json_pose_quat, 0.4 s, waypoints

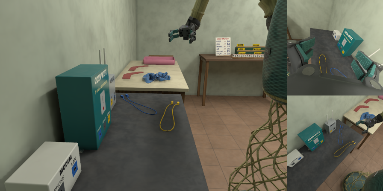R 581 -233 429, 34 88 -34, 94 -35 4, 112. Base. Camera 561 976 502, 17 -93 -33, -98 -18 0
{"arm": {"position": [0.581, -0.233, 0.429], "rotation": [0.317, -0.665, -0.475, -0.482], "gripper": 0.112}, "base": [0.000, 0.000, 0.000]}

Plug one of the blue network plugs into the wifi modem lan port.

{"arm": {"position": [0.581, -0.234, 0.429]}, "base": [0.011, 0.000, 0.028]}
